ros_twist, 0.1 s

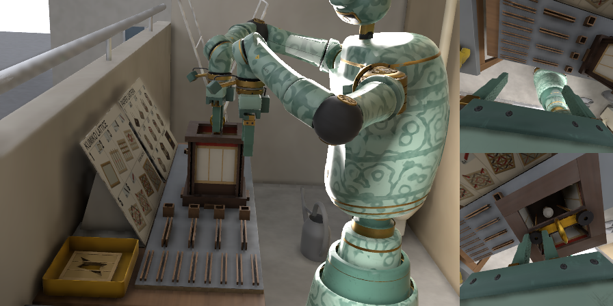R 477 16 1006, 0 0 -100, -16 -99 0, 24. L 392 298 1044, 0 0 -100, 5 -100 0, 110. Base. Camera 397 1537 1415, 3 -95 -31, -100 -4 4

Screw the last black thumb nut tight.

right_twist: {linear: {x: 0.000, y: 0.000, z: 0.000}, angular: {x: 0.01, y: 0.00, z: -2.14}}
right_gripper: {position: 0.020}
left_twist: {linear: {x: 0.000, y: 0.000, z: 0.000}, angular: {x: 0.00, y: 0.00, z: 0.00}}
left_gripper: {position: 0.110}
cmd_vel: {linear: {x: 0.000, y: 0.000}, angular: {z: 0.00}}
